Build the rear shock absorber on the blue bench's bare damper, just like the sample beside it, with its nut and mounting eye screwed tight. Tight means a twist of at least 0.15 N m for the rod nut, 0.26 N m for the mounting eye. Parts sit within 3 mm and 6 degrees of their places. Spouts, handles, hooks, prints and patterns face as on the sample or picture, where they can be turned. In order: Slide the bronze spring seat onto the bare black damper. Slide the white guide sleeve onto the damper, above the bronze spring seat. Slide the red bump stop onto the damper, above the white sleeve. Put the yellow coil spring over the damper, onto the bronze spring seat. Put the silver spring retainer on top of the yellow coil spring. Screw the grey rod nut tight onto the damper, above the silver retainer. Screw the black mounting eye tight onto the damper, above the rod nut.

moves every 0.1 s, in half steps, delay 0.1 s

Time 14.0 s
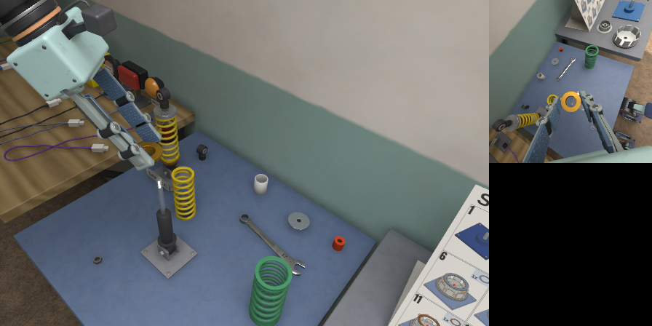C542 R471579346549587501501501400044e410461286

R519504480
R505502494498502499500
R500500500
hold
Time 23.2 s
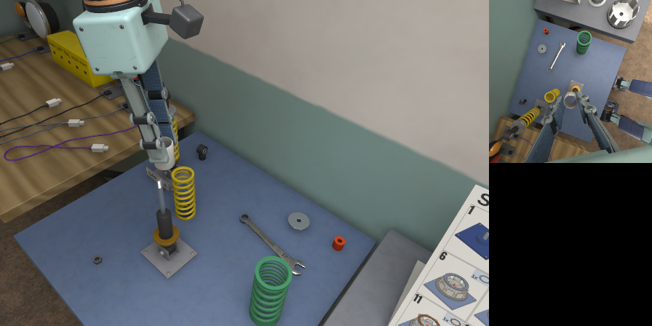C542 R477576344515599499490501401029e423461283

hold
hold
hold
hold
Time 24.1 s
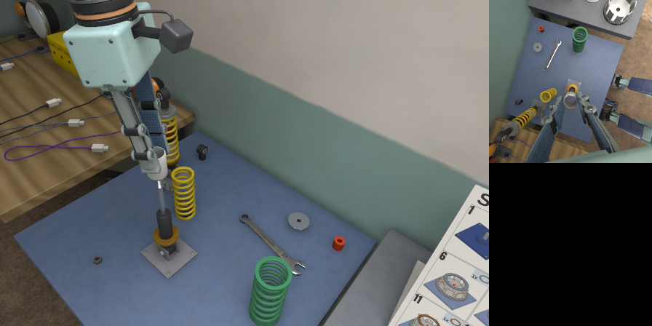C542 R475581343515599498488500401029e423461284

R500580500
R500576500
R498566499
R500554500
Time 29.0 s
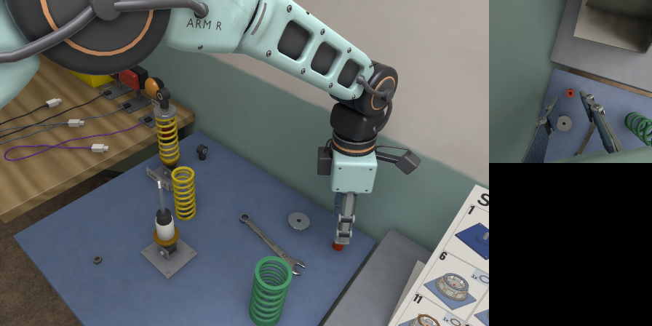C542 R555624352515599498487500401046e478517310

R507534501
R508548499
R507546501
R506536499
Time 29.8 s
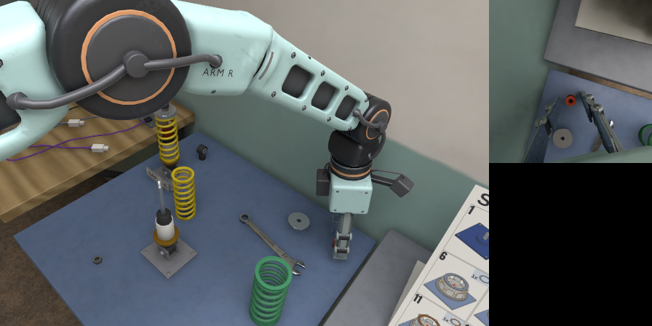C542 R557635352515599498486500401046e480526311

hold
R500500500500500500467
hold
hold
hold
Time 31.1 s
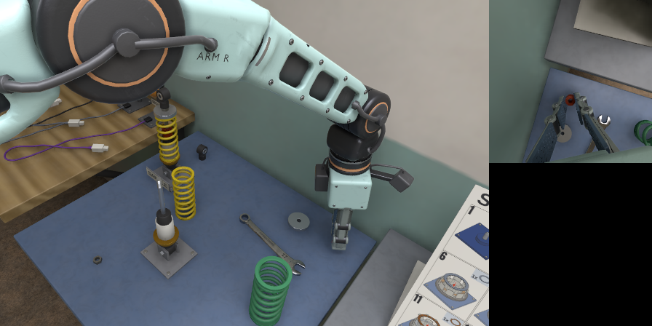C542 R555631352515599498487500401020e479523311

R427430494
R421432491
R420436490499498502500
R417436490
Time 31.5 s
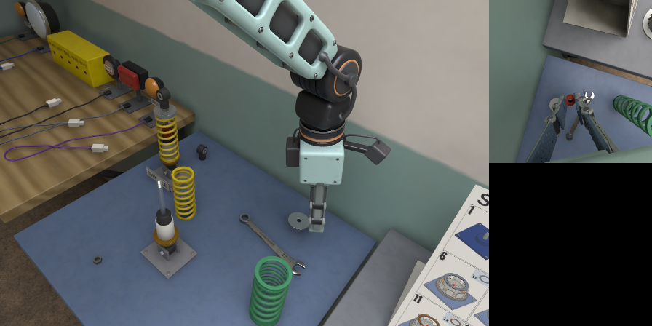C542 R539616350516599498487500401020e469502310

R416438492
R416440492
R414440491
R414440491
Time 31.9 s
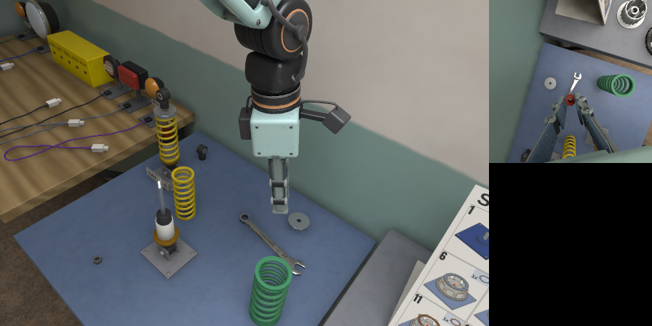C542 R521603348516599499488501401020e455485306

R413444492
R411446491
R411446491499498502500
R411448491
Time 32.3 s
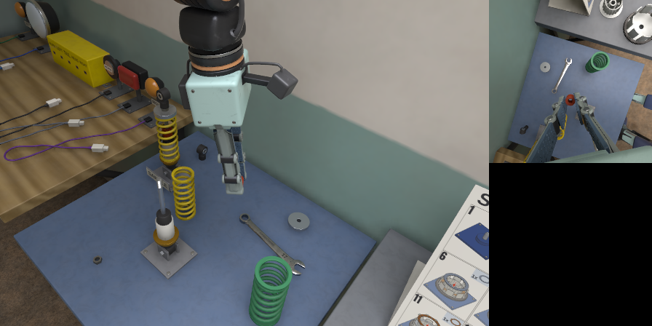C542 R502591346516599498488500401020e440472299

R408454491
R406460491
R417474490
R437492494
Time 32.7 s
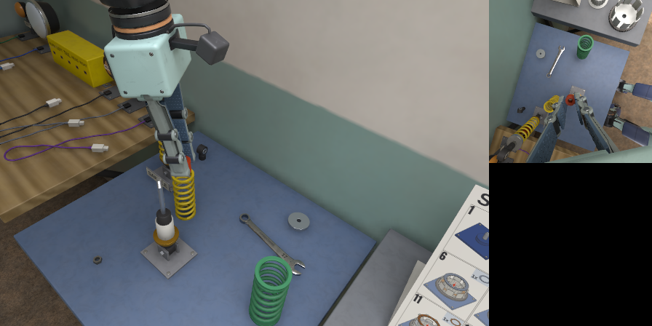C542 R482581344516599499489500401020e427464289

R461504496
R483506499
R497502500
hold
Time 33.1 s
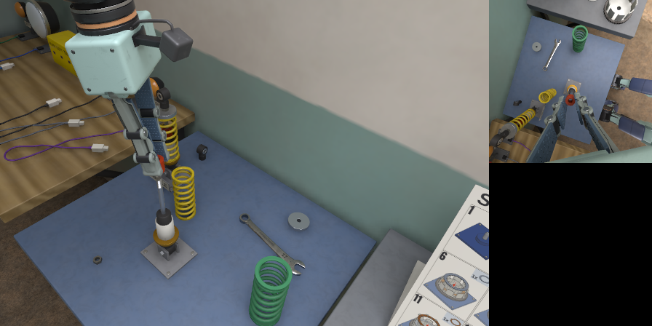C542 R475581343515599498488500401020e423462285

hold
R500500500
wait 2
R499514502
R497528500
R497530500
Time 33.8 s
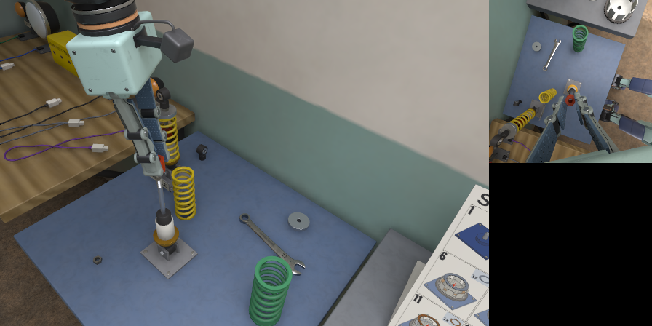C542 R475582343515599498488500401020e423462286

R500526500
R500534500
R500550500
R500564500
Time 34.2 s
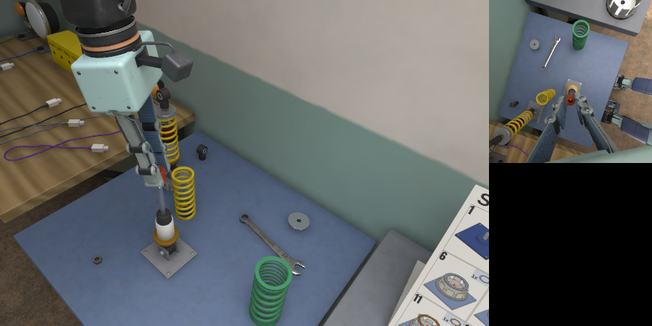C542 R475588343516599498489500401020e425463289

R500572500e527522536
R498572499
R498570499
R498560499
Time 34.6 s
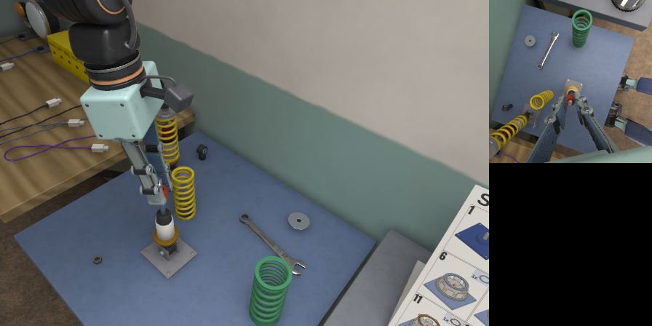C542 R475598343516599498488500401020e428466295

R498546499
R498532499
hold
hold
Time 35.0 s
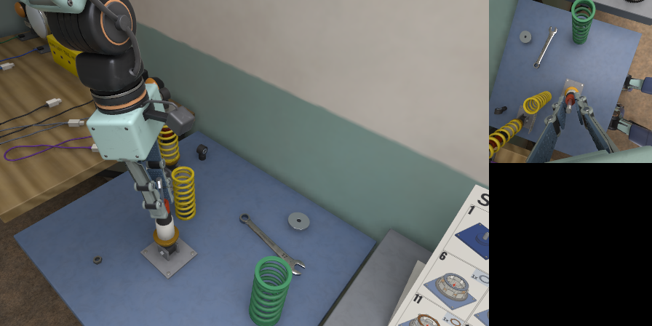C542 R475605343516599498488500401020e430469299

hold
R502502501500500500500
hold
hold
hold
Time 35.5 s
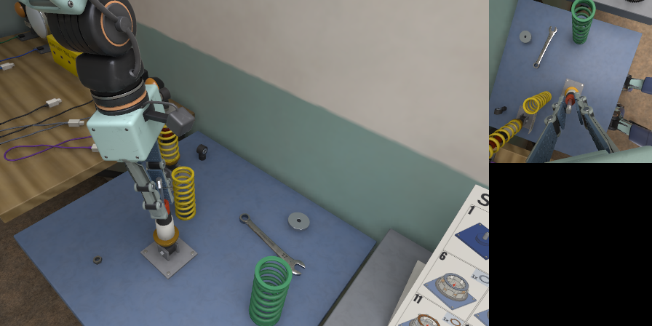C542 R475605343516599498488500401020e430469298

R500500500
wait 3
R500500500500500500540
R500500500500500500540
R500500500500500500540
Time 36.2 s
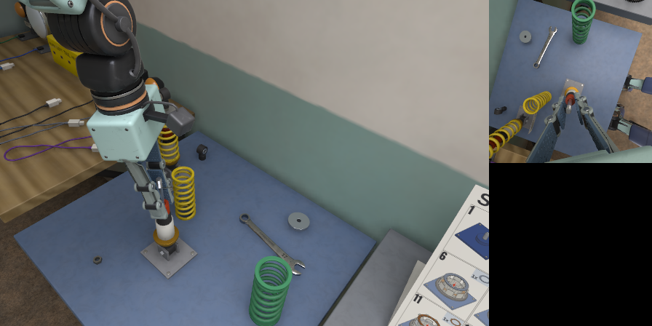C542 R475605343516599498488500401021e430469298

R500500500500500500534
hold
hold
R500496500
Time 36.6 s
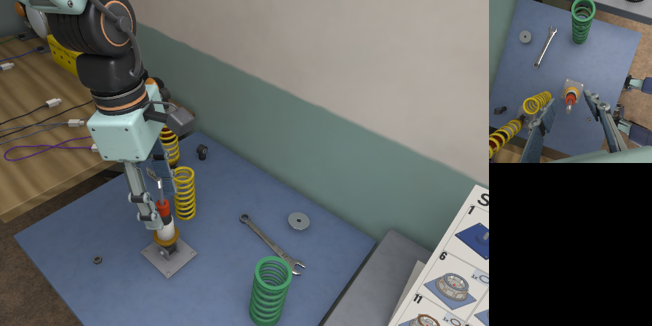C542 R475605343516599498488500401064e430468298

R494476501499494504500
R490452502499490507500
R489426504501488506500
R489412509501488506500
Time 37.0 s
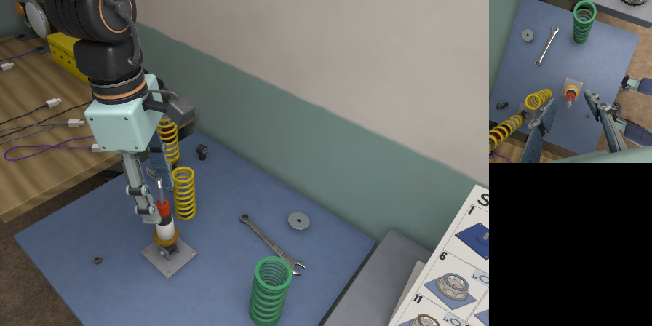C542 R474600343513599499492500400064e429467295

R495418522499488507500
R503438537499488507500
R511466549499490507500
R517492558499490507500
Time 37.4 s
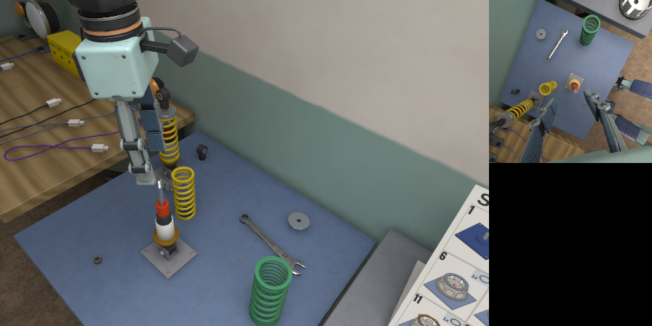C542 R473583348509600500501500400064e426463287

R521522565499490507500
R524546567501488506500
R522568560501488506500
R517578548501486506500
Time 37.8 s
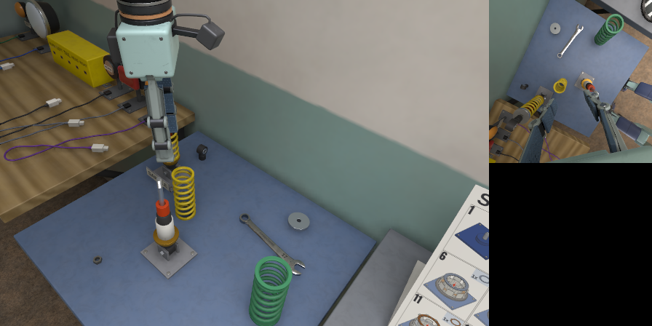C542 R477586361504600500509499400064e434470298

R511572530501488506500
R507554514500492503500
R503528503502496501500
hold
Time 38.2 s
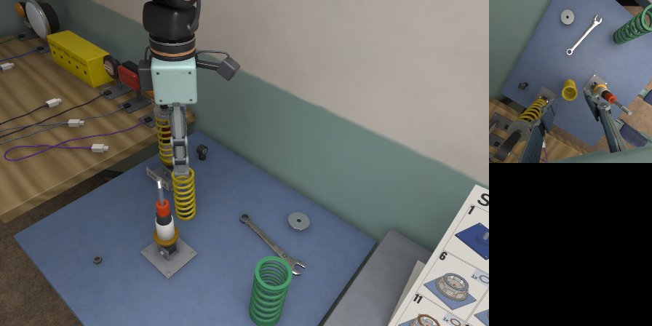C542 R480601368500600499517499402064e442479308

hold
hold
R499520502
R499540502
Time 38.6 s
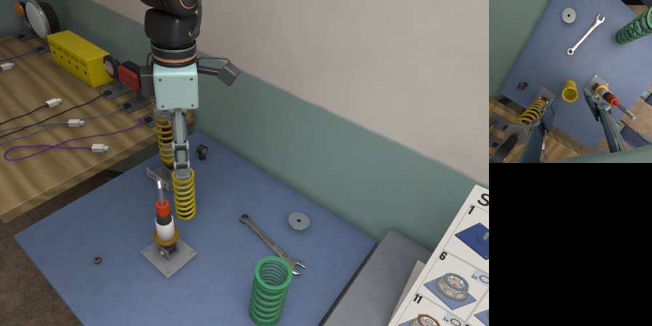C542 R480602368500600500518500402064e443479309

R500552500
R500550497
R500540500
R500526500
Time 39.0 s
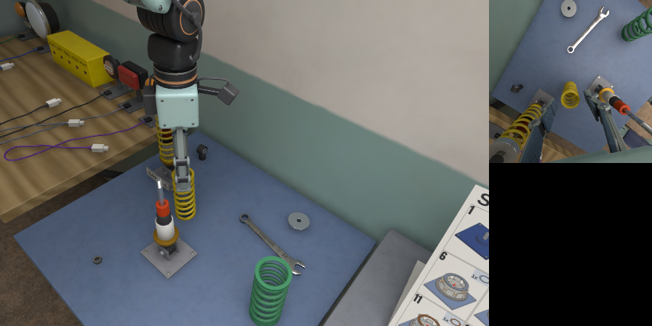C542 R480611368499600500518500402064e445483312

R500512500
hold
hold
hold
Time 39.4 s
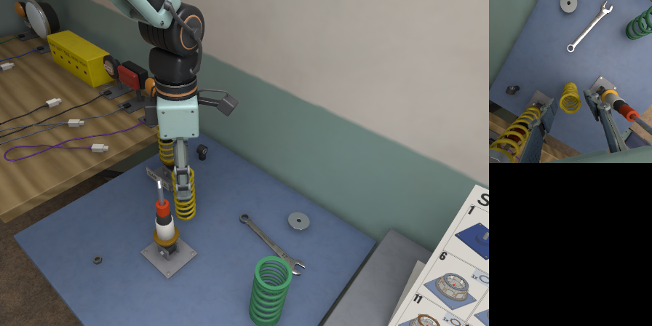C542 R480615368500600500518500402064e446485314

R500500500500500500472
hold
hold
hold
hold
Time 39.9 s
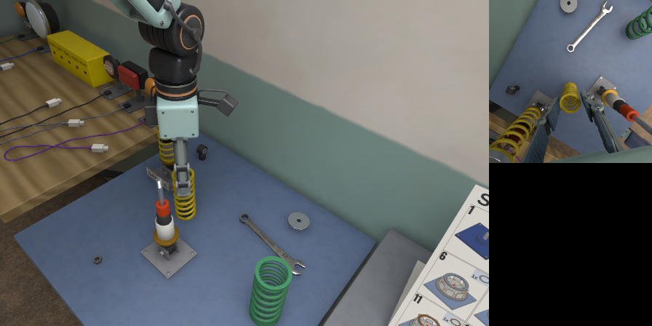C542 R480615368500600500518500402041e446485314

hold
R500484500500500500493
R500458500500500500504
R501426498
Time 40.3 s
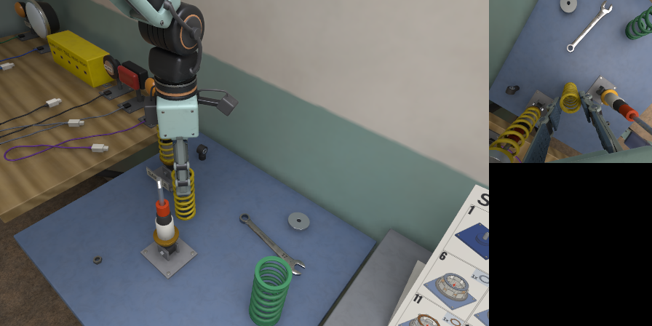C542 R480614368499600499518500402041e445484313

R501402496
R499394492
R497392487
R498396480
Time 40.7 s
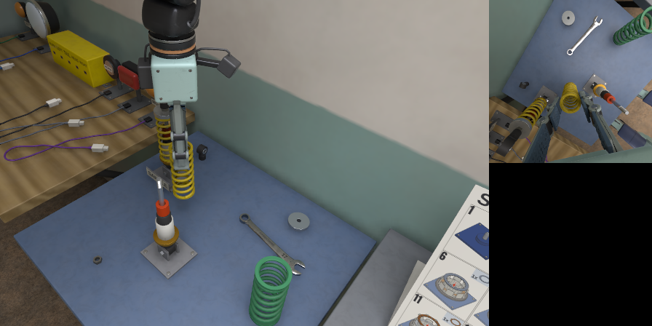C542 R480595367500600500518500402041e440476306

R497396472
R495400462
R491406451
R489422441
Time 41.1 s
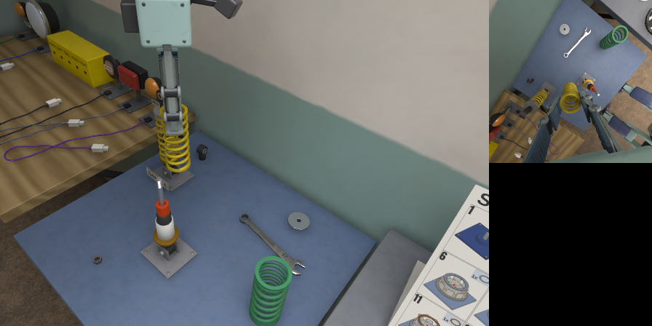C542 R479573362500600500518500402041e434468295

R489440436
R489466436
R491492443
R494506461
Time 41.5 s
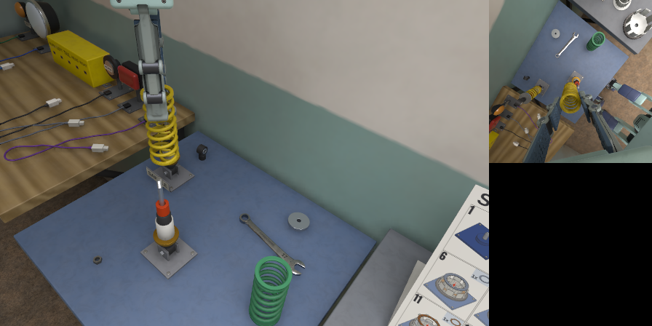C542 R477560348500600500518500402041e426461282

R497506485
R500500497
hold
R500498500
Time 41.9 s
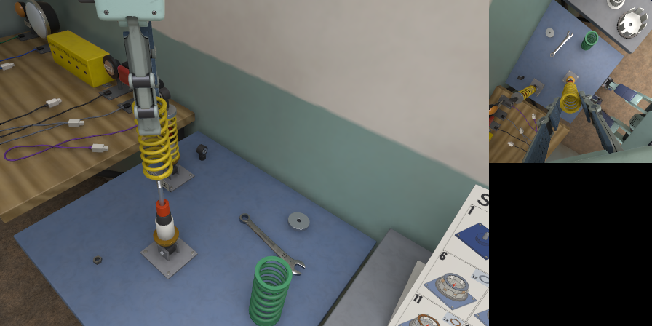C542 R476561343500600500518500402041e424460279

hold
hold
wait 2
R498522499
R498548499
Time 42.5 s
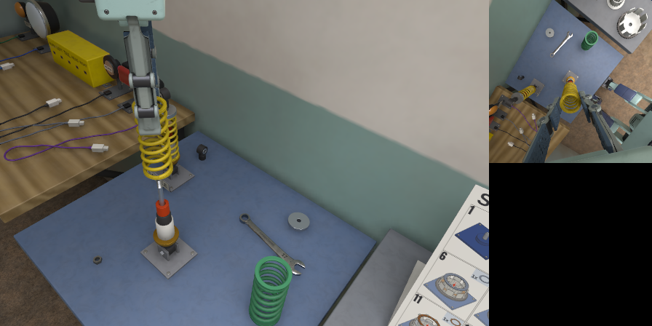C542 R476561343500600500518500402041e424460279

R498570499
R500580500
R500586497
R500582500
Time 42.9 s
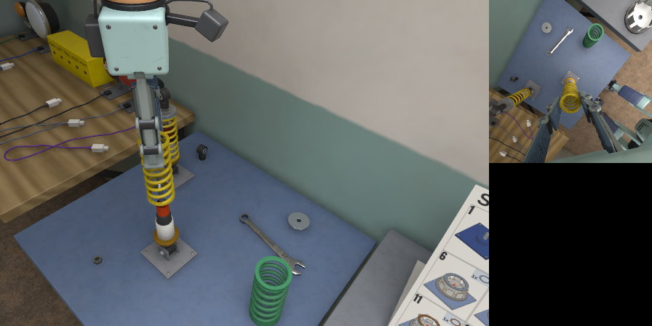C542 R476577343500600499518500402041e428462283

R500564500
R500550500
R498548499
R498554499
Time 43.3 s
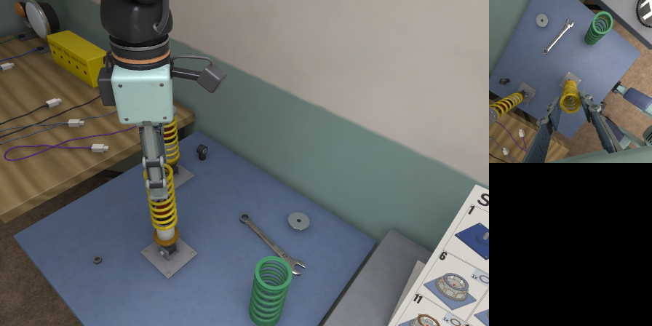C542 R476591343500600500518500402041e432465289

R500544500e523514514
R500528500
R501512498
hold
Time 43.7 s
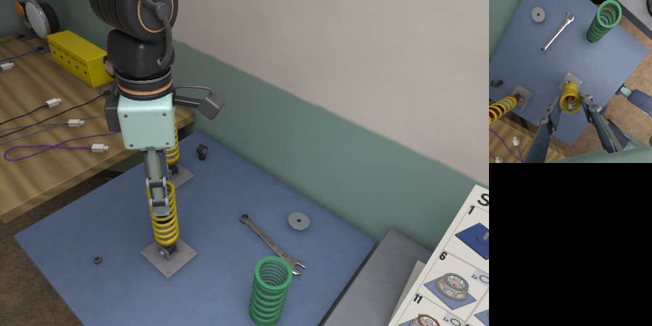C542 R476599343500600500518500402041e437468293

hold
R500500500
hold
hold
hold
R500498500
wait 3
R500500500500500500525
hold
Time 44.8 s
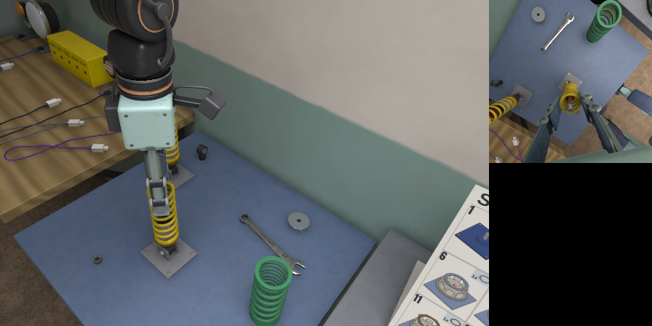C542 R476599343500600500518500402041e437468293

hold
hold
hold
hold
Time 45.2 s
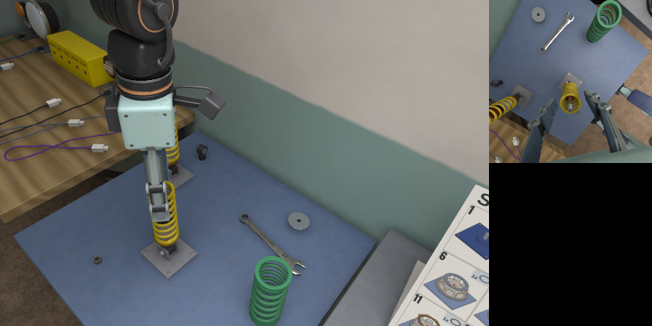C542 R476599343500600500518500402066e437468293

R500496500
R500480500
R506468502
R531480510
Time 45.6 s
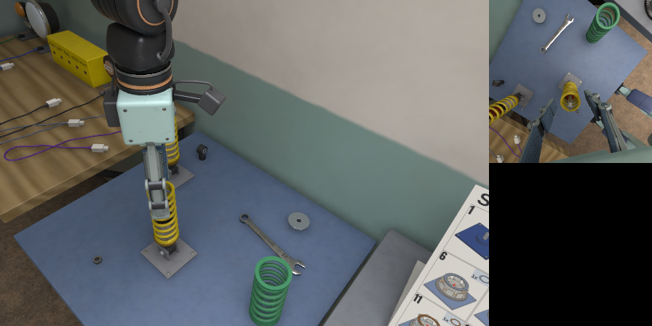C542 R476597343500600500518500402066e436468292

R560502519
R583524528
R595536533
R598544532
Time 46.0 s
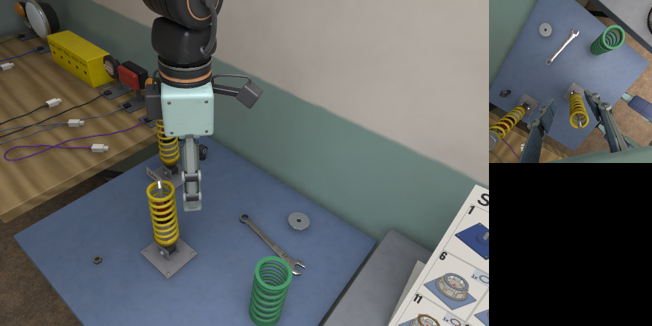C542 R490598348499600499518499402066e442472296

R598548532
R595550533
R595552533
R595552533
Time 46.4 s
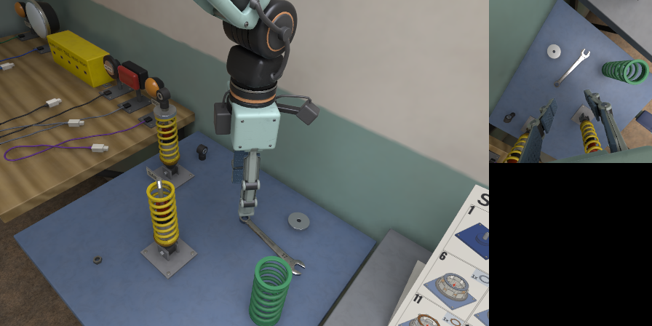C542 R510608355499600499518499402066e457486305

R594554534
R592558533
R587558531
R568550525
